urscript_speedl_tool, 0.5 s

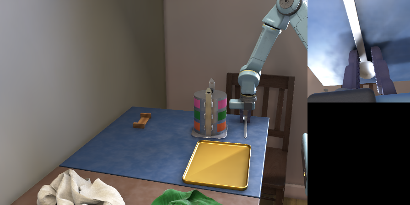R 381 553 1368, 0 100 0, -97 0 25, 17. Camera 566, -1 32 95, 100 4 0

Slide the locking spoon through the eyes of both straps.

speedl(in_tool([0.000, -0.001, 0.000, 0.00, 0.00, 0.00]), a=5)
rq_move(254)
